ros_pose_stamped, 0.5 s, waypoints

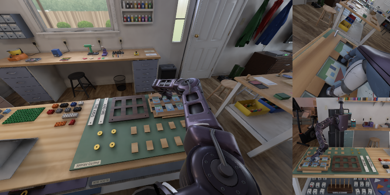R 482 -564 34, 18 -10 -98, -51 -86 0, 44, tips 13 1 105, 12 78 105, 5 37 61, -8 34 54, -18 33 48. Base. Camera 117 -57 565, 59 -48 -66, -63 -77 0
pose: {position: {x: 0.4815, y: -0.5644, z: 0.0343}, orientation: {x: 0.959, y: -0.265, z: 0.100, w: 0.027}}
gripper: {position: 0.0439}
thumb: {thumb_x: 0.0127, thumb_y: 0.0009, thumb_z: 0.1046}
index: {index_x: 0.0125, index_y: 0.0779, index_z: 0.1051}
middle: {middle_x: 0.0052, middle_y: 0.0368, middle_z: 0.0610}
ring: {ring_x: -0.0079, ring_y: 0.0336, ring_z: 0.0539}
little: {little_x: -0.0182, little_y: 0.0328, little_z: 0.0485}
base: {forward: 0.0000, left: 0.0000, turn_left: 0.000}

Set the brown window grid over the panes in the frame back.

pose: {position: {x: 0.4810, y: -0.5634, z: 0.0758}, orientation: {x: 0.958, y: -0.266, z: 0.101, w: 0.027}}
gripper: {position: 0.0437}
thumb: {thumb_x: 0.0127, thumb_y: 0.0010, thumb_z: 0.1046}
index: {index_x: 0.0125, index_y: 0.0764, index_z: 0.1050}
middle: {middle_x: 0.0052, middle_y: 0.0369, middle_z: 0.0615}
ring: {ring_x: -0.0080, ring_y: 0.0334, ring_z: 0.0554}
little: {little_x: -0.0173, little_y: 0.0327, little_z: 0.0501}
base: {forward: -0.0001, left: 0.0002, turn_left: 0.000}
